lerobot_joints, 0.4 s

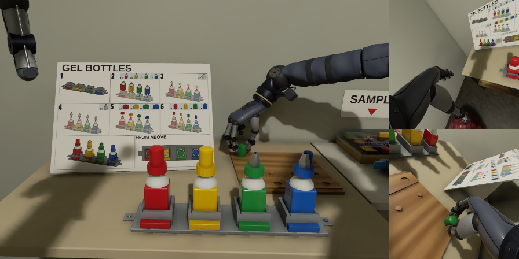R joints 86 54 -103 60 131 -54 -64, 628 -383 36, 0 0 -100, 59 81 0, 23, tips 15 27 125, 24 64 126, 6 67 125, -10 40 66, -21 39 59. L joints 100 53 -67 111 76 -97 53, 523 227 323, 0 0 -100, -100 0 0, 96, tips 15 12 123, 21 -106 124, 4 -106 125, -13 -107 122, -28 -104 102. Torso joints 588. Base. Camera 201 323 351, 62 -72 -31, -75 -66 2
{"right_j1.pos": 86.3, "right_j2.pos": 54.2, "right_j3.pos": -103.4, "right_j4.pos": 59.8, "right_j5.pos": 130.6, "right_j6.pos": -53.6, "right_j7.pos": -64.1, "right_grip.pos": 24, "right_thumb_x.pos": 14.9, "right_thumb_y.pos": 27.5, "right_thumb_z.pos": 124.7, "right_index_x.pos": 24.1, "right_index_y.pos": 64.5, "right_index_z.pos": 125.9, "right_middle_x.pos": 5.9, "right_middle_y.pos": 66.7, "right_middle_z.pos": 125.2, "right_ring_x.pos": -9.8, "right_ring_y.pos": 39.9, "right_ring_z.pos": 66.3, "right_little_x.pos": -21.0, "right_little_y.pos": 39.0, "right_little_z.pos": 59.5, "left_j1.pos": 100.0, "left_j2.pos": 53.1, "left_j3.pos": -66.5, "left_j4.pos": 110.7, "left_j5.pos": 75.6, "left_j6.pos": -96.7, "left_j7.pos": 53.5, "left_grip.pos": 100, "left_thumb_x.pos": 15.1, "left_thumb_y.pos": 12.0, "left_thumb_z.pos": 123.1, "left_index_x.pos": 21.1, "left_index_y.pos": -105.7, "left_index_z.pos": 124.2, "left_middle_x.pos": 4.0, "left_middle_y.pos": -106.2, "left_middle_z.pos": 125.3, "left_ring_x.pos": -12.5, "left_ring_y.pos": -106.9, "left_ring_z.pos": 121.5, "left_little_x.pos": -28.1, "left_little_y.pos": -104.4, "left_little_z.pos": 102.2, "t1.pos": 588.2, "forward.pos": 0.0, "left.pos": 0.0, "turn_left.pos": 0.0}

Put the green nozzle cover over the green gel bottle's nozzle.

{"right_j1.pos": 86.3, "right_j2.pos": 54.2, "right_j3.pos": -103.4, "right_j4.pos": 59.8, "right_j5.pos": 130.6, "right_j6.pos": -53.6, "right_j7.pos": -64.2, "right_grip.pos": 6, "right_thumb_x.pos": 15.2, "right_thumb_y.pos": 31.1, "right_thumb_z.pos": 123.9, "right_index_x.pos": 23.3, "right_index_y.pos": 60.3, "right_index_z.pos": 125.2, "right_middle_x.pos": 5.9, "right_middle_y.pos": 60.0, "right_middle_z.pos": 125.2, "right_ring_x.pos": -9.8, "right_ring_y.pos": 39.9, "right_ring_z.pos": 66.3, "right_little_x.pos": -20.7, "right_little_y.pos": 39.0, "right_little_z.pos": 59.6, "left_j1.pos": 100.0, "left_j2.pos": 53.1, "left_j3.pos": -66.5, "left_j4.pos": 110.7, "left_j5.pos": 75.6, "left_j6.pos": -96.7, "left_j7.pos": 53.5, "left_grip.pos": 100, "left_thumb_x.pos": 15.1, "left_thumb_y.pos": 12.0, "left_thumb_z.pos": 123.1, "left_index_x.pos": 21.1, "left_index_y.pos": -105.7, "left_index_z.pos": 124.2, "left_middle_x.pos": 4.0, "left_middle_y.pos": -106.2, "left_middle_z.pos": 125.3, "left_ring_x.pos": -12.5, "left_ring_y.pos": -106.9, "left_ring_z.pos": 121.5, "left_little_x.pos": -28.1, "left_little_y.pos": -104.4, "left_little_z.pos": 102.2, "t1.pos": 588.2, "forward.pos": 0.1, "left.pos": 0.0, "turn_left.pos": 0.0}
